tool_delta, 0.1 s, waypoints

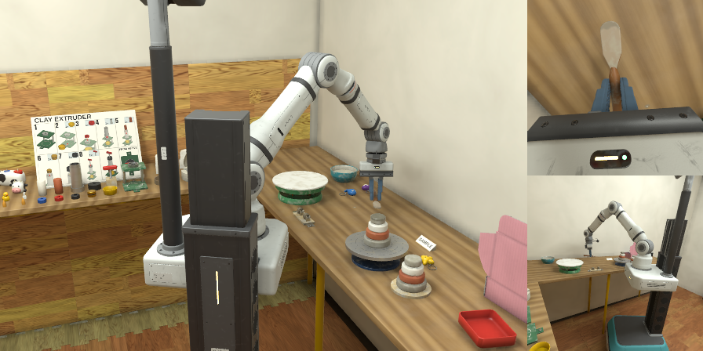R 380 680 1767, 0 99 -16, -99 2 11, 15. Base. Camera 1514, 0 32 95, 100 1 0

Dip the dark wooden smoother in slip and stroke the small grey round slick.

R465494525504496501485 B500500500
